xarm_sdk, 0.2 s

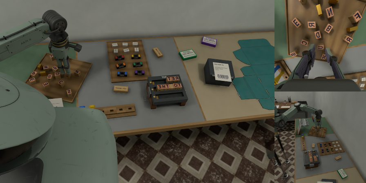R 711 2 71, 0 0 -100, 99 -15 0, 31. Base. Camera -33 -188 865, 59 -12 -80, -11 -99 7
arm.set_servo_cartesian([711.2, 2.1, 71.4, -179.8, 0.0, 81.4])
arm.set_gripper_position(223)
base.move(0.0, 0.0, 0.0)

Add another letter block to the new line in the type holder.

arm.set_servo_cartesian([711.2, 2.1, 64.4, -179.9, -0.1, 81.2])
